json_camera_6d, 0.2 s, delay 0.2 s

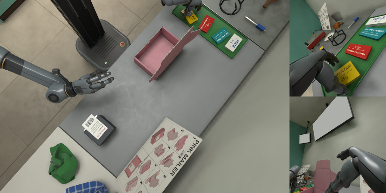R -178 -95 767, 77 -49 41, 58 27 -77, 96, tips 17 -13 122, 29 102 125, 6 107 125, -13 40 67. L 270 -497 1048, 0 14 99, -84 53 -8, 78, tips 17 1 124, 28 -94 124, 6 -94 125, -13 -41 67. Base. Camera 1011, 1 -13 -99
{"right": {"position": [-0.178, -0.095, 0.767], "rotation": [-0.262, -0.830, -0.493, 0.584, 0.271, -0.766], "gripper": 0.096, "thumb": [0.017, -0.013, 0.122], "index": [0.029, 0.102, 0.125], "middle": [0.006, 0.107, 0.125], "ring": [-0.013, 0.040, 0.067]}, "left": {"position": [0.270, -0.497, 1.048], "rotation": [0.537, 0.835, -0.116, -0.843, 0.532, -0.078], "gripper": 0.078, "thumb": [0.017, 0.001, 0.124], "index": [0.028, -0.094, 0.124], "middle": [0.006, -0.094, 0.125], "ring": [-0.013, -0.041, 0.067]}, "base": [0.000, 0.000, 0.000]}

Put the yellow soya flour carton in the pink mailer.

{"right": {"position": [-0.178, -0.095, 0.767], "rotation": [-0.262, -0.830, -0.493, 0.584, 0.270, -0.765], "gripper": 0.096, "thumb": [0.017, -0.013, 0.122], "index": [0.029, 0.106, 0.124], "middle": [0.006, 0.107, 0.124], "ring": [-0.013, 0.040, 0.067]}, "left": {"position": [0.271, -0.494, 1.071], "rotation": [0.538, 0.835, -0.119, -0.843, 0.532, -0.076], "gripper": 0.078, "thumb": [0.017, 0.001, 0.124], "index": [0.028, -0.094, 0.125], "middle": [0.006, -0.094, 0.125], "ring": [-0.013, -0.041, 0.067]}, "base": [0.000, 0.000, 0.000]}
